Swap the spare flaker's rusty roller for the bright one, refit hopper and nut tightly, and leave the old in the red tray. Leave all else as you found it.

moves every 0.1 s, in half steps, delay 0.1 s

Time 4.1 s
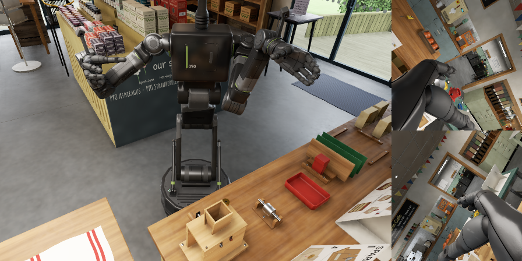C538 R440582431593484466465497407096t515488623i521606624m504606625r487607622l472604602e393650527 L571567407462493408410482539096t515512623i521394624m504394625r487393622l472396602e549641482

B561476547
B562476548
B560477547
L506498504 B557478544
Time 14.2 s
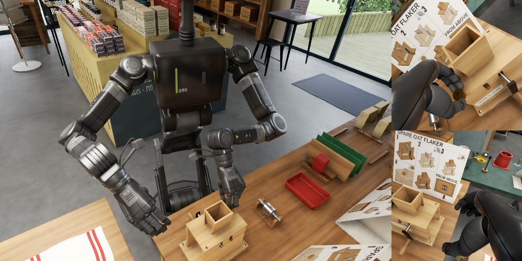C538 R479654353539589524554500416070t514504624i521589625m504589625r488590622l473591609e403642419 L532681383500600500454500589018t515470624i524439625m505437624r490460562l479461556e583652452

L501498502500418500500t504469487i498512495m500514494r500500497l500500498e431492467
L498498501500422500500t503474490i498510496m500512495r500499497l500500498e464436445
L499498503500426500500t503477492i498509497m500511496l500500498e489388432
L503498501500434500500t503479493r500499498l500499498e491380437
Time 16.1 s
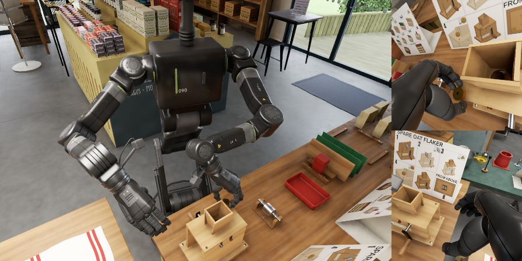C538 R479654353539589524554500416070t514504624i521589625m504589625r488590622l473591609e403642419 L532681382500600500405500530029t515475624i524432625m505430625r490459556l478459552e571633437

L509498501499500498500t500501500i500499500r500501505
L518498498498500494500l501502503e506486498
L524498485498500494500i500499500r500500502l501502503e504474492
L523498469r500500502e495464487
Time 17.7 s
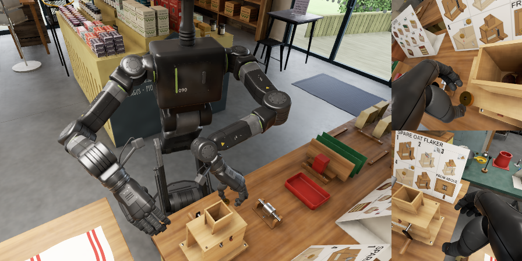C538 R479654354539589524554500416070t514504624i521589625m504589625r488590622l473591609e403642419 L536681383503600499405503531033t509480624i523432625m506431625r490460566l478461559e575618435

L484498461t508494501i500499500
L447498489t508489500
L436498522
L472496541t500499499
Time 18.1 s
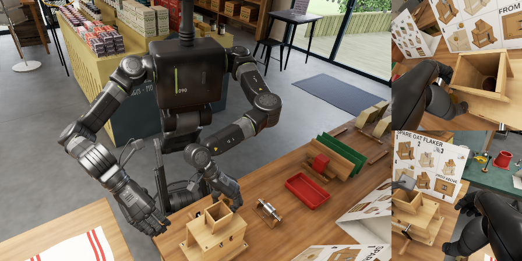C538 R480654353539589525554500416070t514504624i521589625m504589625r488590622l473591609e403642419 L529681378503600499405503530030t516475625i523431625m506430625r490460566l478461559e567619433

L508496552t498501500e529492505
L512498564t498502500m498509498e534484505
L525498548m498513497e534480505
L557500512i498509499m499510498e546486511
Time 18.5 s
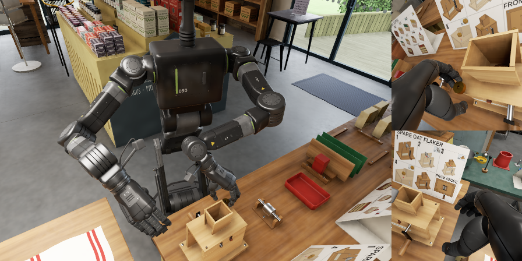C538 R480654353539589525554500416070t514504624i521589625m504589625r488590622l473591609e403642419 L530681386504600498405504530037t515476624i526420626m506428626r490460566l478461559e570617433

L560500477i498511499m500502500e535488509
L524498464i500503500m501498501
L493498460i501500500
L496498453i500498500m500498500
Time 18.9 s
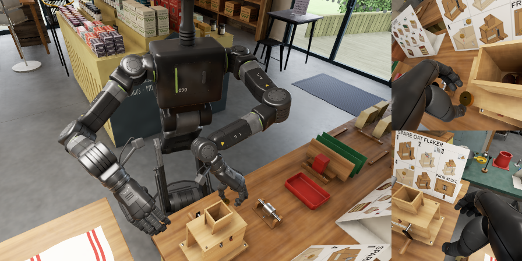C538 R479654354539589524554500416070t514504624i521589625m504589625r488590622l473591609e403642419 L536681382503600500405503531035t508481624i524432626m506431625r490460566l478461559e573615434

L484498461t508494500
L447498489t509489499i500499500e446522491
L436498522t504491499e456526494
L473496543t500499500
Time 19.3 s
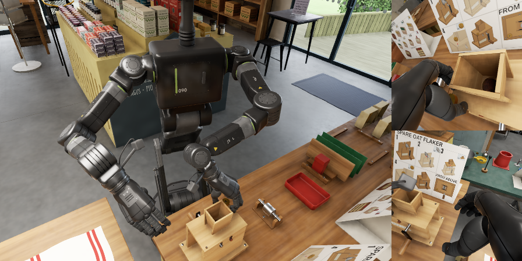C538 R479654353539589525554500416070t514504624i521589625m504589625r488590622l473591609e403642419 L529681378503600500405503530030t517476624i524430625m506430625r490460566l478461559e567617432

L508496554
L512498566t498502500m499509498e534488505
L523498547m499512498e534478505
L556500510i497509499m499509498e546480511
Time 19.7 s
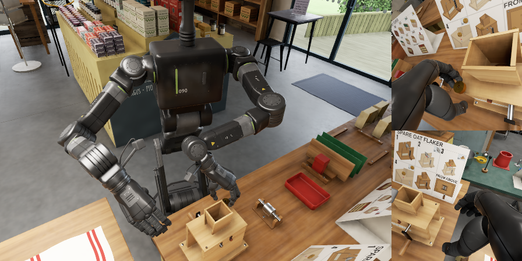C538 R480654353539589524554500416070t514504624i521589625m504589625r488590622l473591609e403642419 L531681387503600498405504530035t516476624i526422626m506430625r490460566l478461559e571616433

L560500477i497511498m500501500e535490509
L525498464i499504499m500498500e497494499
L493498460i501500500
L496496453
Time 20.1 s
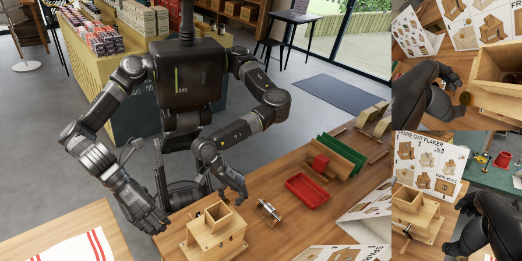C538 R479654354539589524554500416070t514504624i521589625m504589625r488590622l473591609e403642419 L536681383503600500405503531033t509480624i523432625m506431625r490460566l478461559e575615434

L484498461t508494500
L447498489t508489500i500499500e446524491
L436498522t504490499e456526494
L471498544t500498500e496516501
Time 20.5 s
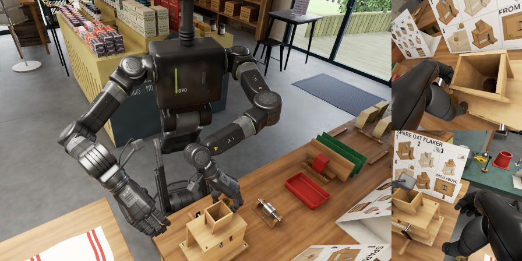C538 R480654353539589525554500416070t514504624i521589625m504589625r488590622l473591609e403642419 L528681378503600499405503530031t517475624i524430625m507428626r490460566l478461559e565618432

L508496552t498501500e530500507
L512498564m498509498e532492506
L525498546t499502500m498512498e534480505
L557500512i497509499m499510498
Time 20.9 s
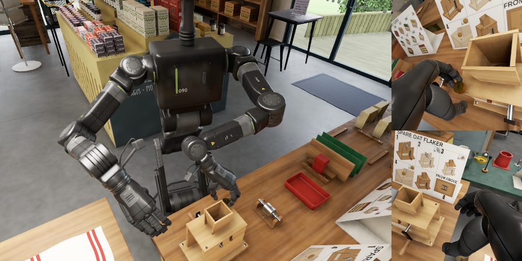C538 R480654353539589524554500416070t514504624i521589625m504589625r488590622l473591609e403642419 L530681386504600498405504530036t515475624i526420626m506428625r490460566l478461559e570618433

L560500479i497511499m500502500
L524496464i499504499m500498500
L491498461i501500500
L494498451i501498500
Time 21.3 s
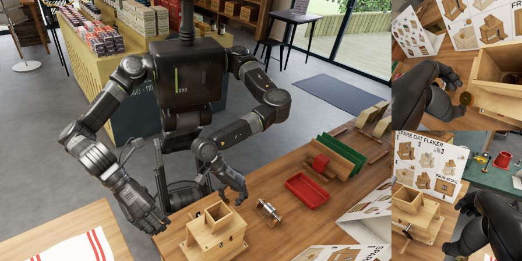C538 R479654354539589524554500416070t514504624i521589625m504589625r488590622l473591609e403642419 L536681383503600500405503531033t509479624i523432625m506432625r490460566l478461559e575616434

L484498461t508494500
L447496489t509489500e446520491
L436498522t504492499e456522494
L473498543t500499500e499514503
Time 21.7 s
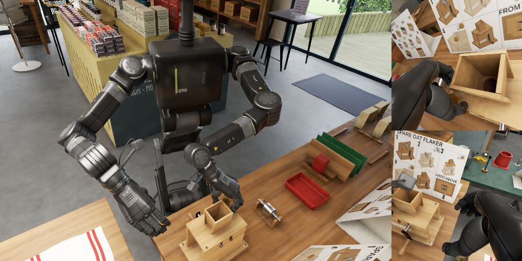C538 R479654353539589525554500416070t514504624i521589625m504589625r488590622l473591609e403642419 L529681378503600500405503530030t517475624i524430625m506430625r490460566l478461559e567617432

L508496554t498501500m500503500e532498506
L512498566t498502500m499509498e534488505
L508498542501500504500m499512498e522484503
L516500497503500508500t499501500i497509499m499509498e511488500
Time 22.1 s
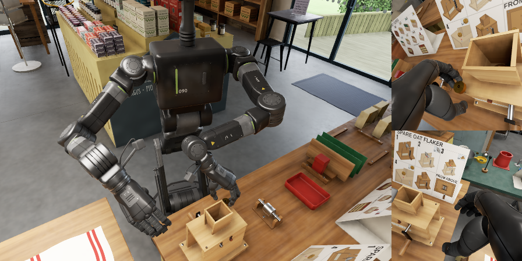C538 R480654353539589524554500416070t514504624i521589625m504589625r488590622l473591609e403642419 L530681387503600498405503530036t516476624i526420626m506430625r490460566l478461559e571617433

L520500467i497513499m500501500
L514498474i498512499
L507498489501500502500m500497501
Li500499500
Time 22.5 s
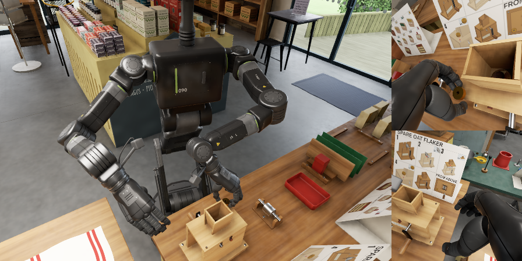C538 R479654353539589524554500416070t514504624i521589625m504589625r488590622l473591609e403642419 L532681383500600500405501530029t515476624i523433625m506431625r490460566l478461559e572616433

Lm500499500
Li501497500
Li501498500
L507498502499500498500
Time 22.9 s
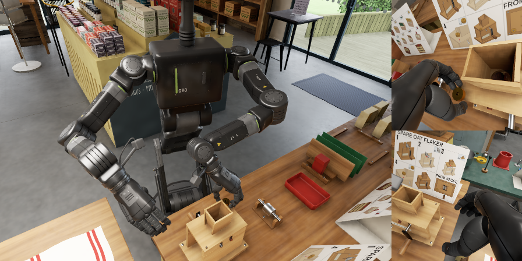C538 R479654353539589524554500416070t514504624i521589625m504589625r488590622l473591609e403642419 L532681382500600500405500530031t515476624i523431625m506430625r490460566l478461559e572616433

L519498500500500494500
L528498488500498494500
L527496469499498496500
L498498471
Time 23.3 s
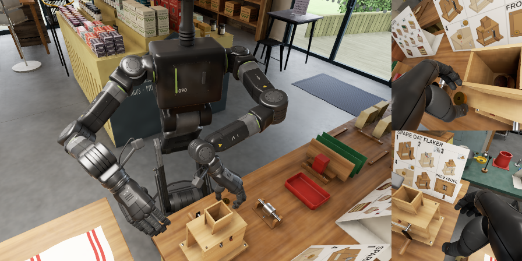C538 R479654353539589524554500416070t514504624i521589625m504589625r488590622l473591609e403642419 L535681381503600500405503530038t514483625i524430625m506430625r490460566l478461559e572616433

L449498492t502490499e446522491
L435498520t501490499e454530495
L471498540t500497500e494512500
L506498553t500501500e529490505
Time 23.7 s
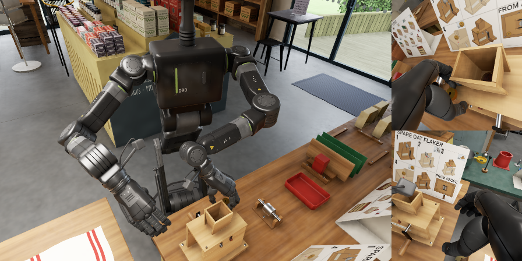C538 R479654353539589525554500416070t514504624i521589625m504589625r488590622l473591609e403642419 L528681379503600499404504529033t515475624i524430625m507424626r490460566l478461559e565619432

L510498564m499509498e533474503
L523498547m499511498e528468503
L558500509i497509499e543470508
L562498476i498510499m500501500e535480509
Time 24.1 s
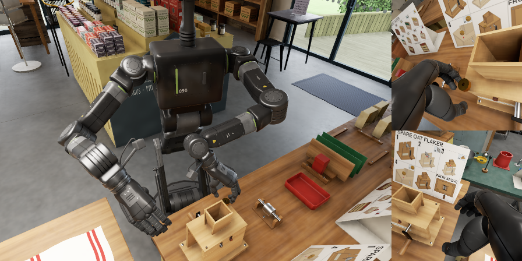C538 R480654353539589524554500416070t514504624i521589625m504589625r488590622l473591609e403642419 L532681388503600499405504530033t515476624i525426626m506432625r490460566l478461559e571615433

L525500464i499503500m500498500e497494499
L491498461i500500501
L494498453t504496500i500499500
L484496461t509494500e466514493
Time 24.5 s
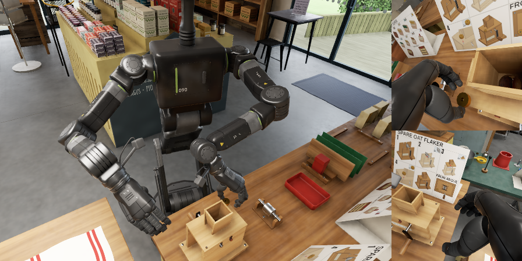C538 R479654354539589524554500416070t514504624i521589625m504589625r488590622l473591609e403642419 L536681382503600500405503530038t507483624i523431626m506431625r490460566l478461559e573612433

L447496487t510488500e449534492
L437498520t506488499e456534494
L473498543t500498500e499522503
L508496554t498501500m500503500e532502508
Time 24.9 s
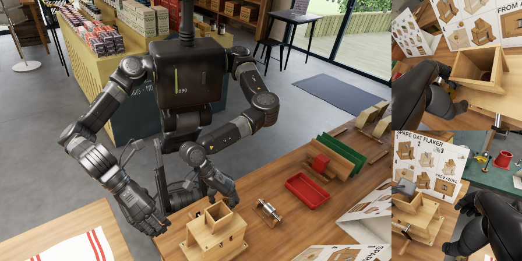C538 R480654353539589525554500416070t514504624i521589625m504589625r488590622l473591609e403642419 L528680379503600499405504529031t518474624i523431625m507425626r490460566l478461559e565617432

L510500564t497503500m498509498e532490506
L523498547m498510498e528470503
L558500509i498509499m499506498e543468508
L562498476i499510499m500501500
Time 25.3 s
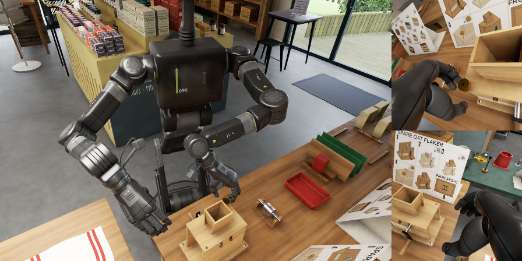C538 R479654354539589524554500416070t514504624i521589625m504589625r488590622l473591609e403642419 L534680387503600498405504530031t515476624i524429625m506432625r490460566l478461559e574613434

L524498464i500502500m501498501
L491500461
L494498453t505497500i500498500
L482496462t510494500
